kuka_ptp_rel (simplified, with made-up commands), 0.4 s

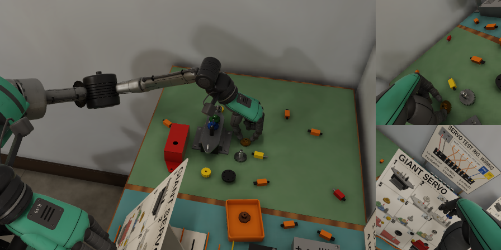R joints 121 38 -54 113 -102 115 -114, 486 -104 1053, 0 0 -100, 100 0 0, 96, tips 15 -12 123, 21 106 124, 4 106 125, -13 107 122, -28 104 102. L joints 74 46 -25 76 49 -77 7, 710 395 826, 4 0 -100, -100 -1 -4, 8, tips 15 -31 124, 16 -63 126, 7 -44 74, -10 -40 65, -21 -39 59. Torso joints 96. Base. Camera 727 -357 1645, -16 67 -72, 98 22 -1

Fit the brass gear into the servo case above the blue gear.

L: PTP_REL {A1 -0.82, A2 -0.01, A3 0.02, A4 0.18, A5 -0.15, A6 0.68, A7 0.16}
L: GRIP(7.8)
